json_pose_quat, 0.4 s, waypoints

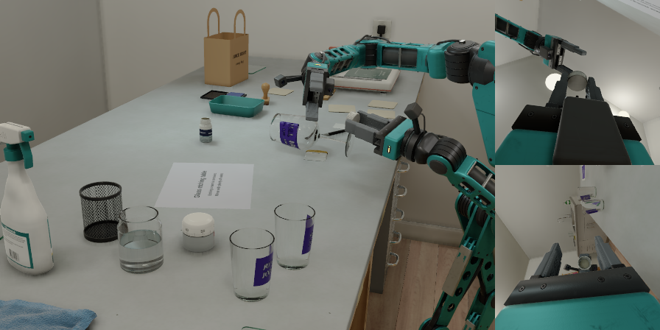R 508 -216 213, 53 83 -19, -3 -21 -98, 64. L 461 -115 188, 41 -90 15, 90 37 -21, 37. Camera 1206 875 557, -41 -84 -36, -90 43 1
{"right": {"position": [0.508, -0.216, 0.213], "rotation": [0.601, -0.751, 0.181, -0.205], "gripper": 0.064}, "left": {"position": [0.461, -0.115, 0.188], "rotation": [0.588, 0.293, 0.584, -0.477], "gripper": 0.037}}

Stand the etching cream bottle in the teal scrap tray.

{"right": {"position": [0.597, -0.290, 0.232], "rotation": [0.547, -0.665, 0.279, -0.425]}, "left": {"position": [0.467, -0.103, 0.210], "rotation": [0.402, 0.169, 0.741, -0.511], "gripper": 0.032}}
